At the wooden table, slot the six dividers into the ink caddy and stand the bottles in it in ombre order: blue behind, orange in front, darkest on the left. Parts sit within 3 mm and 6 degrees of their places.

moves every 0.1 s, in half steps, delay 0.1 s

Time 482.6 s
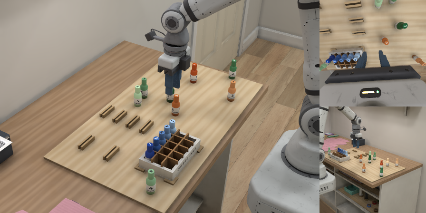C535 R520689544500600500552501585035e592584512

R502502607
R502516597
R502536577
R501546548
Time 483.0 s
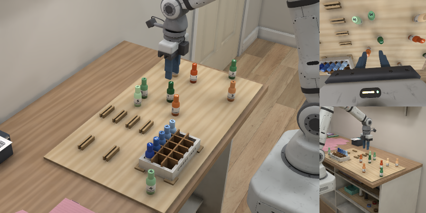C535 R521691566500600500552501585035e587588521

R500542522
R499530506
hold
R500502500
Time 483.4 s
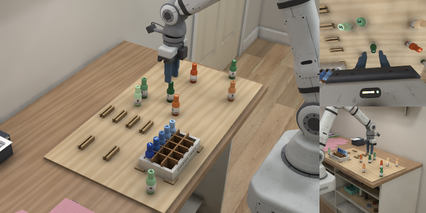C535 R521699570500600500552500586035e584590525

hold
hold
hold
R500516502
R499532506
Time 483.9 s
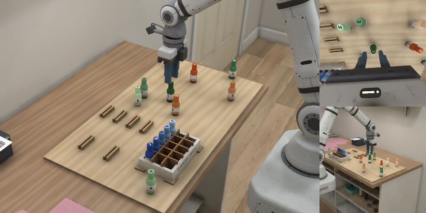C535 R521699571500600500552500586035e583590525

R500536504
R500530502
R500516500
hold
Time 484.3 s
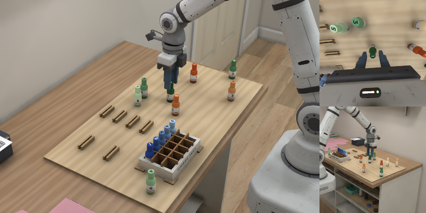C535 R521706571500600500552500586035e580592527

hold
R502500498500500500464
hold
R500498500
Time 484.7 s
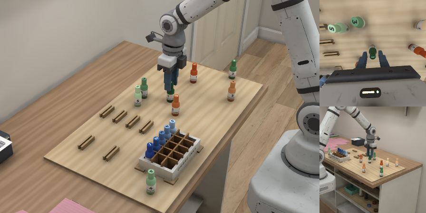C535 R521706571500600500552500586024e580592527

hold
hold
R500500500
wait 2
R500478500
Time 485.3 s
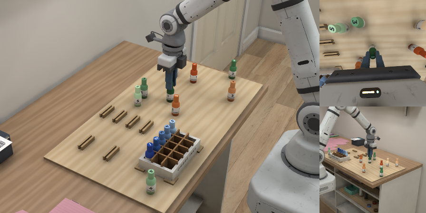C535 R521706571500600500552500586016e580592527

R500452498
R501424492
R498408482
R493410455
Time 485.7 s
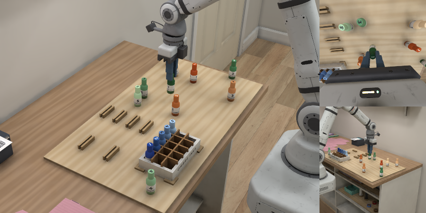C535 R520692569500600500552500586016e587588522

R492428429
R490456406
R487478394
R486492390
